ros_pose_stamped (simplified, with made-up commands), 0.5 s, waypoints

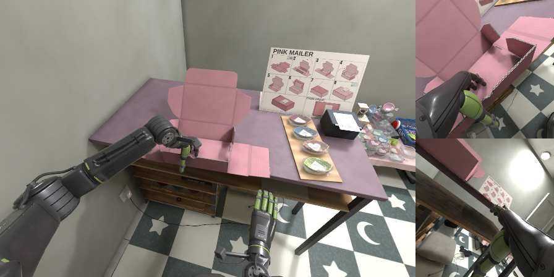R 356 -156 716, 63 -18 -75, 72 -21 66, 96, tips 15 -36 106, 21 130 107, 4 130 108, -13 131 105, -31 125 84. L 504 94 822, -15 -1 -99, -91 39 13, 93, tips 15 8 124, 21 -89 126, 4 -110 121, -13 -94 122, -27 -95 107. Base. Head 3 46. Camera 70 3 1369, 71 4 -70, 5 -100 0
right_pose: {position: {x: 0.3557, y: -0.1560, z: 0.7159}, orientation: {x: 0.748, y: 0.563, z: 0.211, w: 0.281}}
right_gripper: {position: 0.0960}
right_thumb: {thumb_x: 0.0146, thumb_y: -0.0363, thumb_z: 0.1057}
right_index: {index_x: 0.0214, index_y: 0.1297, index_z: 0.1067}
right_middle: {middle_x: 0.0041, middle_y: 0.1303, middle_z: 0.1079}
right_ring: {ring_x: -0.0128, ring_y: 0.1311, ring_z: 0.1047}
right_little: {little_x: -0.0305, little_y: 0.1246, little_z: 0.0839}
left_pose: {position: {x: 0.5041, y: 0.0944, z: 0.8222}, orientation: {x: 0.550, y: -0.832, z: -0.035, w: 0.064}}
left_gripper: {position: 0.0925}
left_thumb: {thumb_x: 0.0152, thumb_y: 0.0079, thumb_z: 0.1243}
left_index: {index_x: 0.0206, index_y: -0.0893, index_z: 0.1255}
left_middle: {middle_x: 0.0045, middle_y: -0.1099, middle_z: 0.1212}
left_ring: {ring_x: -0.0125, ring_y: -0.0938, ring_z: 0.1216}
left_little: {little_x: -0.0272, little_y: -0.0947, little_z: 0.1071}
base: {forward: 0.0000, left: 0.0000, turn_left: 0.000}
head: {pan: 0.050, tilt: 0.800}

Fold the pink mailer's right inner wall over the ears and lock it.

right_pose: {position: {x: 0.3985, y: -0.1744, z: 0.7268}, orientation: {x: 0.722, y: 0.599, z: 0.221, w: 0.266}}
right_thumb: {thumb_x: 0.0147, thumb_y: -0.0364, thumb_z: 0.1056}
right_index: {index_x: 0.0209, index_y: 0.1292, index_z: 0.1067}
right_middle: {middle_x: 0.0040, middle_y: 0.1295, middle_z: 0.1083}
right_ring: {ring_x: -0.0127, ring_y: 0.1310, ring_z: 0.1047}
right_little: {little_x: -0.0306, little_y: 0.1254, little_z: 0.0828}
left_pose: {position: {x: 0.4992, y: 0.0967, z: 0.7986}, orientation: {x: 0.550, y: -0.827, z: -0.073, w: 0.096}}
left_gripper: {position: 0.0269}
left_thumb: {thumb_x: 0.0166, thumb_y: -0.0390, thumb_z: 0.1246}
left_index: {index_x: 0.0203, index_y: -0.0699, index_z: 0.1245}
left_middle: {middle_x: 0.0041, middle_y: -0.0931, middle_z: 0.1262}
left_ring: {ring_x: -0.0126, ring_y: -0.0936, ring_z: 0.1217}
base: {forward: -0.0001, left: 0.0001, turn_left: 0.001}
